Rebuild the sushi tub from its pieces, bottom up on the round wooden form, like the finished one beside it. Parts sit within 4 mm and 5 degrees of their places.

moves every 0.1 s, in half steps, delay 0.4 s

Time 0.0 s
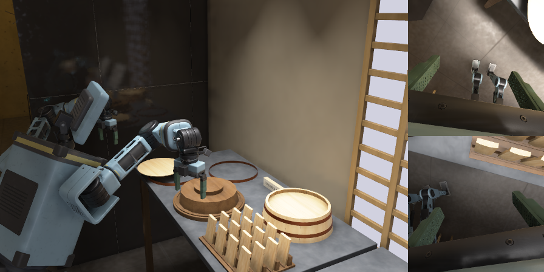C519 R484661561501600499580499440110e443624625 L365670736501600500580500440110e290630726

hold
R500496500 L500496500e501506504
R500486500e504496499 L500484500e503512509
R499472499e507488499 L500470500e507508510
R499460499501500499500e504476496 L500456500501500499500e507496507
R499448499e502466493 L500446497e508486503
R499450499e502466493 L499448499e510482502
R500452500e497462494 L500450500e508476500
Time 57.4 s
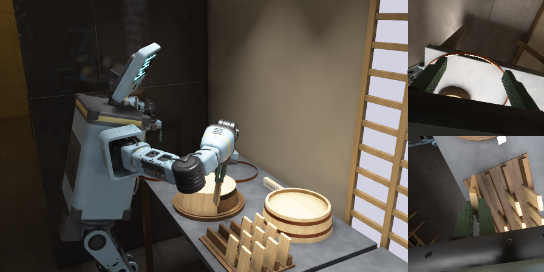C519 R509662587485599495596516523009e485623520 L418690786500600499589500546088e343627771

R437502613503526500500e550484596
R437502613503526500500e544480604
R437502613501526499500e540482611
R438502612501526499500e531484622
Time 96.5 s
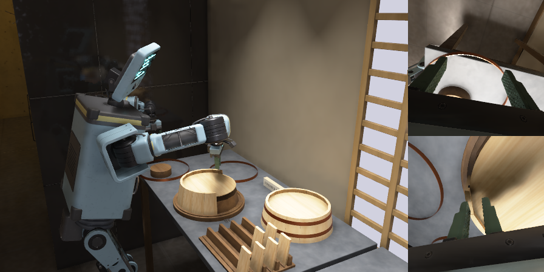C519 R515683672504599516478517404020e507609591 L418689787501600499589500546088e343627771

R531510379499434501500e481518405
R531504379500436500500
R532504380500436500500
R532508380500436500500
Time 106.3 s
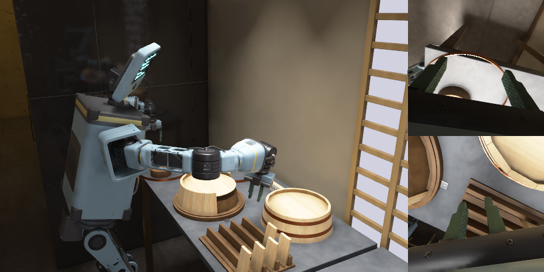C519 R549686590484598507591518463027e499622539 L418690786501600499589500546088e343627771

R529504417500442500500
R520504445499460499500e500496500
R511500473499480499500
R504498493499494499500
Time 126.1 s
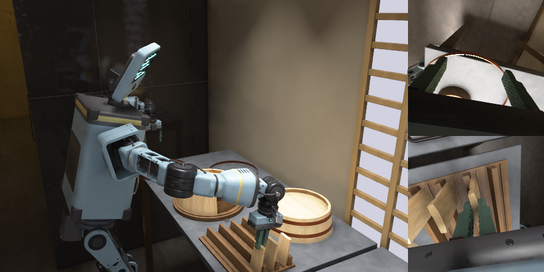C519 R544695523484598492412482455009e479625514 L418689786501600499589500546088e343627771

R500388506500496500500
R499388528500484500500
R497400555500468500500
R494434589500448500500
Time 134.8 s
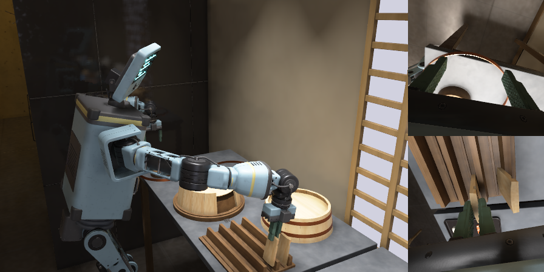C519 R556689530484598492588518544009e489624525 L418689786501600499589500546088e343627771

R471468608501436499500
R466490621501428499500e507490507
R463500624503426500500e511488514
R465502625503426500500e516486523
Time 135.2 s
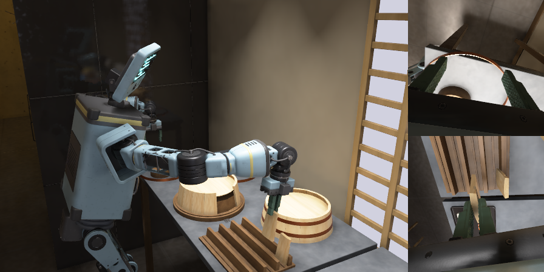C519 R555666536486598490582517554009e488618524 L418689786501600499589500546088e343627771

R465502628503426500500
R465506628503426503500
R465506628503426503500
R467500628504426502500
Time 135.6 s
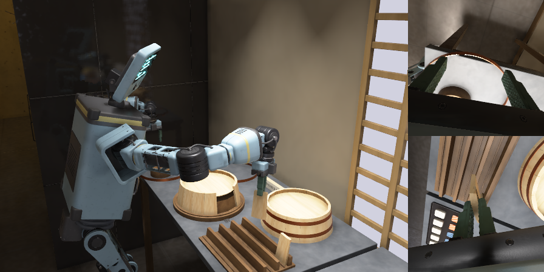C519 R548662560493599485545517588009e488616525 L418690786500600499589500546088e343627771

R466502627503426500500e535482563
R465506625503428500500e535482572
R466514618501432501500e532492571
R472538598503444503500e527506563
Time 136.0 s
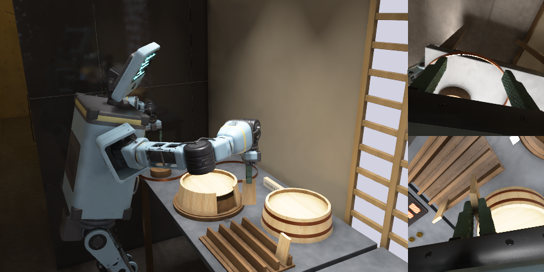C519 R540662587501599485492515598009e494613533 L418690786500600499589500546088e343627771

R479574570503460503500e522522546
R491590537503478500500
R497594511
R500578500
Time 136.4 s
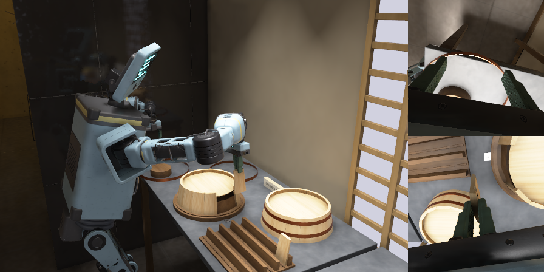C519 R533663614508599488442514580009e502610548 L418689787501600499589500546088e343627771

R500560500500500500500
R500532500
hold
hold
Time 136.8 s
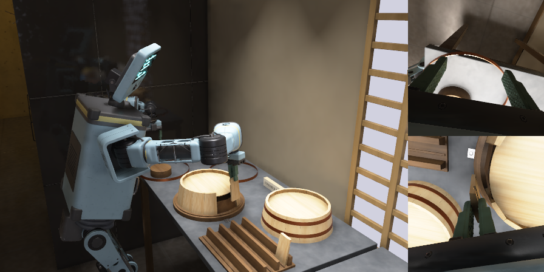C519 R530681624509599491427513567009e505617555 L418690786501600499589500546088e343627771

hold
hold
R494504506
R488508511
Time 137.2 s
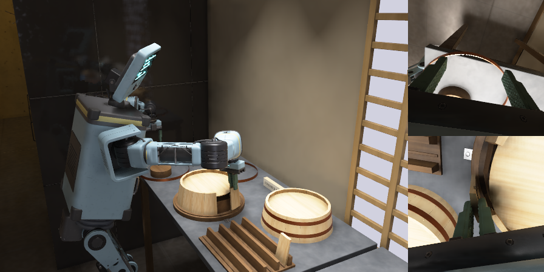C519 R530689624509599491427513567009e506621556 L418689787501600499589500546088e343627771

R484510512
R486510511500502500500
R491512508
R496514504
R497510503497500497500
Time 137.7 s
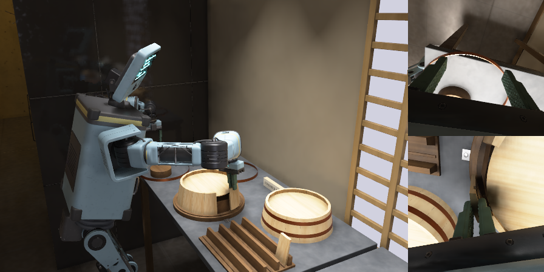C519 R528690625509599491427513567009e506621556 L418689786501600499589500546088e343627771

R497506503494500494500e503492514
R497502503
hold
R500502500
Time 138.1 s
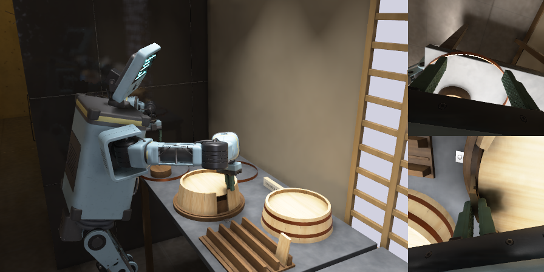C519 R526693627509599491428513568009e507622558 L418690786501600499589500546088e343627771

hold
R500502500500500500511
hold
hold
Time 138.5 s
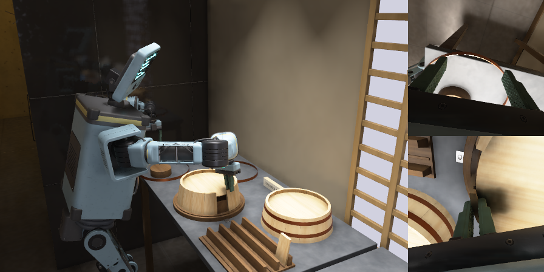C519 R526693627512599488428517568009e507621560 L418690786501600499589500546088e343627771

hold
R500496500
R497472503
R499448499500504500500
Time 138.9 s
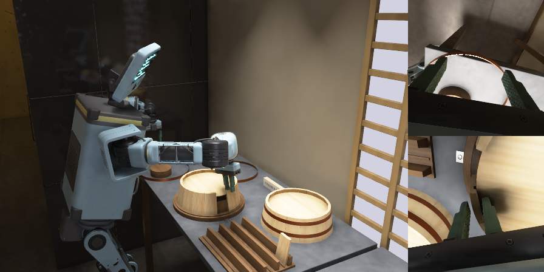C519 R526693627512599488428517568020e507621560 L418690786501600499589500546088e343627771

R514448465500526500500
R533464424500548500503
R551484394500562500500e476496432
R556500382500568500500e473502431
R559508380500572500500e472508436
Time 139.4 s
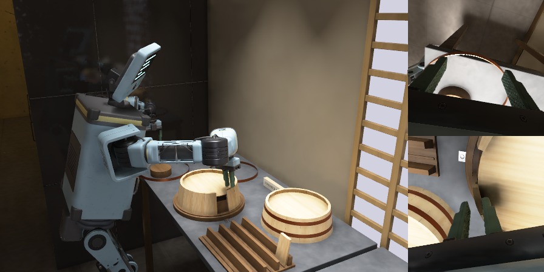C519 R526686627512599488430517570020e507619559 L418689787501600499589500546088e343627771

R558508381497572500500e474512447
R558508381497572500500e476512454
R558510381500570500503e480510464
R558508381500570500500e482506473
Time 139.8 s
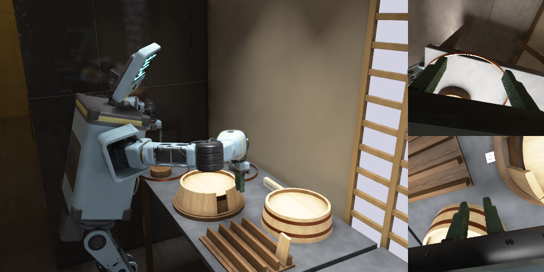C519 R537684604505599484470516594023e502618545 L418690786501600499589500546088e343627771

R559506383499570499500
R558510384497570500500
R558510387497570500503
R552508398499562499500
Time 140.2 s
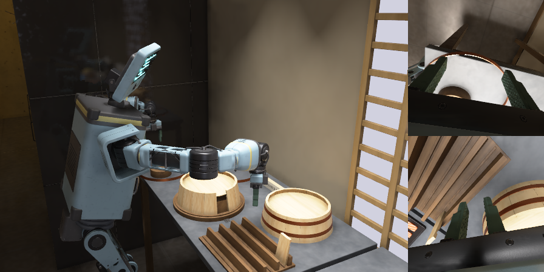C519 R549685578495599484522517596026e497620535 L418689786501600499589500546088e343627771

R544506410499554499500
R540504423499546499500
R534504440500538500500
R524504461500524500500
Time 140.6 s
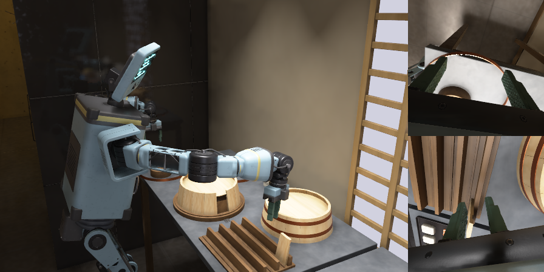C519 R562687553487598487567518572029e496623534 L418690786501600499589500546088e343627771

R512502483499510499500
hold
hold
hold
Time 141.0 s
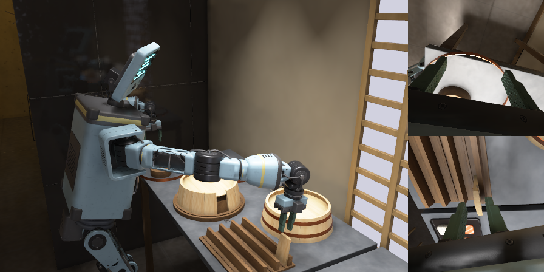C519 R569688537484598492587518546029e500626542 L418689786501600499589500546088e343627771

hold
hold
R501500501
hold
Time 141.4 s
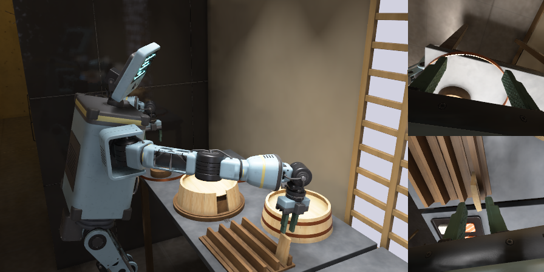C519 R570688536485598492588517544029e502627545 L418689786501600499589500546088e343627771

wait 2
R497516500
R496532498499500501500
R494536497
R496532498500500500470
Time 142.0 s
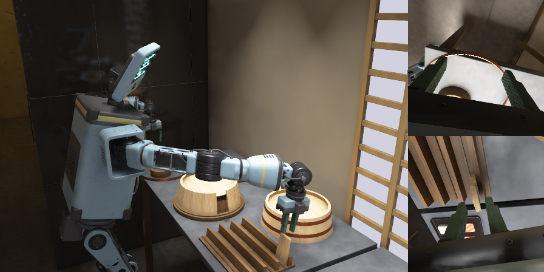C519 R570688537485598492588517544029e502627545 L418690786501600499589500546088e343627771

R496518498
hold
R500500500
R500496500
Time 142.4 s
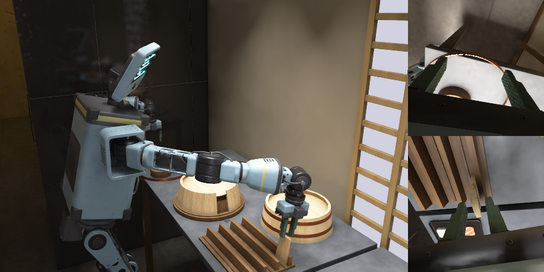C519 R569693536484598491588518544029e502629545 L418690786501600499589500546088e343627771

R500472500e500480494
R501440499e499464490
R500408500
R496392504500498500500
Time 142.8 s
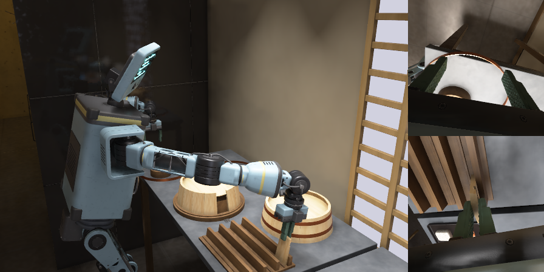C519 R569696536484598492588518544009e501630544 L418689786501600499589500546088e343627771

R487386521500488500500
R472400540501478501500
R460434560500466500500
R453468572500460500500
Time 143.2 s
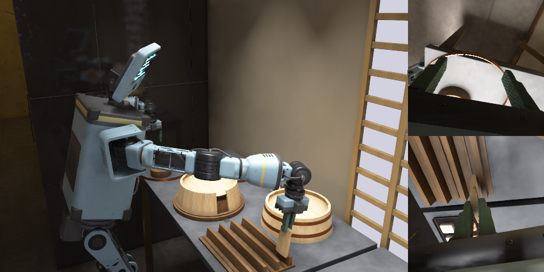C519 R569684536484598492588518544009e501624542 L418690786500600499589500546088e343627771

R446486582500454500500
R438494595503448500500
R433500606503442500500e486496483
R430504609504440502500e496492496
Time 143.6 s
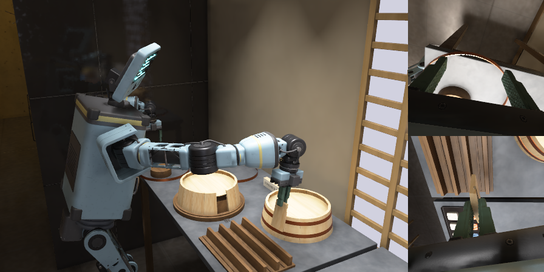C519 R564664544486599490580517557009e496615535 L418689786501600499589500546088e343627771

R431504610504440502500
R431504610504440502500
R431504610504440502500
R431504610503440503500e522488534
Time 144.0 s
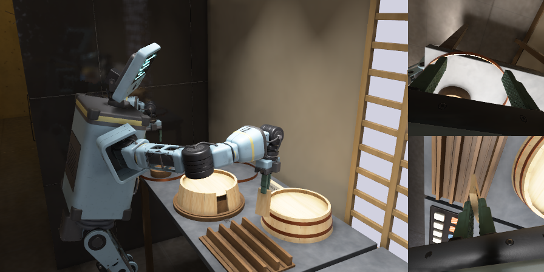C519 R551662564492599486553516583009e492615529 L418690786501600499589500546088e343627771

R431506610501440501500e526482544
R432512609503440500500e529484553
R440528596503448503500
R454556574503460503500
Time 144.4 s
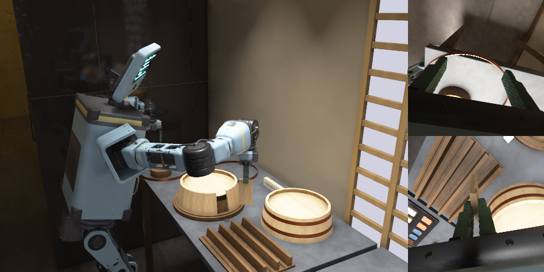C519 R536662587499599485512515598009e493614531 L418689786501600499589500546088e343627771

R471582547503474503500
R487594521
R497588506
R500572500501500499500
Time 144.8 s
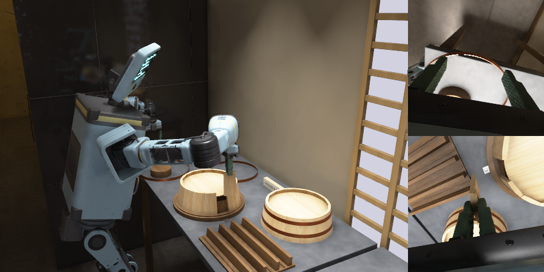C519 R522665609504599487470514594009e499611542 L418690787501600499589500546088e343627771

R499546499
R499520499
hold
hold
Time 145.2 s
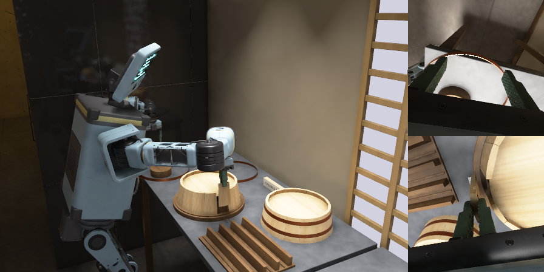C519 R518683615504599488459512590009e502619547 L418690786501600499589500546088e343627771

hold
hold
hold
hold
hold
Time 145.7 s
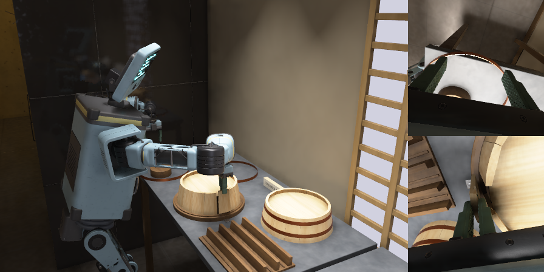C519 R518689615505599489459512590009e503622547 L418689786501600499589500546088e343627771

R496504507
R494506514499500501500
R491508517
R491510517
R494512511
R498514504
R500510503496500498500
